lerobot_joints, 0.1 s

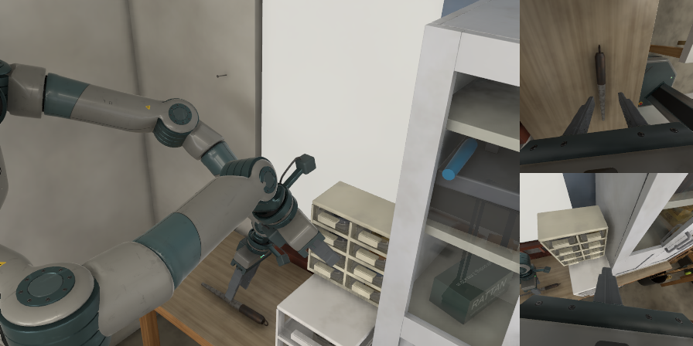R joints 93 41 -91 96 -112 60 -139, 789 -187 1178, 58 22 -78, 35 -94 0, 0. L joints 75 11 -125 50 -67 69 -5, 625 165 776, -32 7 -94, -61 -78 15, 57. Torso joints 842. Camera 607 -920 1806, 6 85 -52, 100 -7 0
{"right_j1.pos": 93.4, "right_j2.pos": 41.4, "right_j3.pos": -90.9, "right_j4.pos": 96.4, "right_j5.pos": -111.6, "right_j6.pos": 60.1, "right_j7.pos": -138.9, "right_grip.pos": 0, "left_j1.pos": 74.9, "left_j2.pos": 10.9, "left_j3.pos": -125.2, "left_j4.pos": 50.4, "left_j5.pos": -67.4, "left_j6.pos": 68.6, "left_j7.pos": -4.6, "left_grip.pos": 45, "t1.pos": 841.7}

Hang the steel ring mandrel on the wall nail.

{"right_j1.pos": 93.4, "right_j2.pos": 41.4, "right_j3.pos": -90.9, "right_j4.pos": 96.4, "right_j5.pos": -111.6, "right_j6.pos": 60.0, "right_j7.pos": -138.9, "right_grip.pos": 0, "left_j1.pos": 74.0, "left_j2.pos": 7.7, "left_j3.pos": -127.1, "left_j4.pos": 47.7, "left_j5.pos": -69.8, "left_j6.pos": 71.1, "left_j7.pos": -8.1, "left_grip.pos": 45, "t1.pos": 841.8}
